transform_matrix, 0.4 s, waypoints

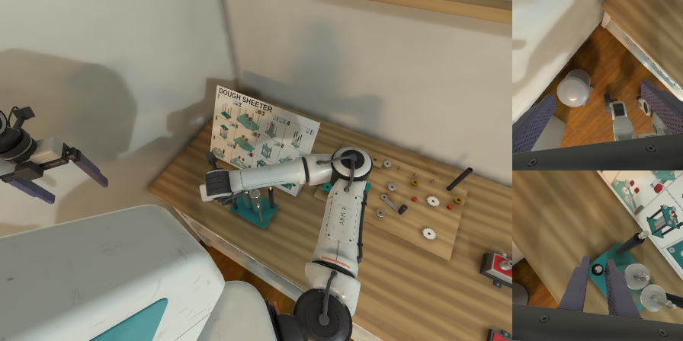R 481 -146 137, 41 -3 -91, -9 -100 0, 23. L 509 222 348, 0 0 -100, 0 -100 0, 128. Base. Camera 44 -180 890, 54 -8 -84, -30 -95 -10
right matrix: 0.909 -0.087 0.408 0.481 -0.080 -0.996 -0.034 -0.146 0.409 -0.002 -0.913 0.137; gripper: 0.023
left matrix: 1.000 0.000 0.000 0.509 0.000 -1.000 -0.001 0.222 0.000 0.001 -1.000 0.348; gripper: 0.128
base: 0.000 0.000 0.000

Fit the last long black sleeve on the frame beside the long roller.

right matrix: 0.908 -0.091 0.410 0.480 -0.084 -0.996 -0.035 -0.155 0.411 -0.003 -0.912 0.211
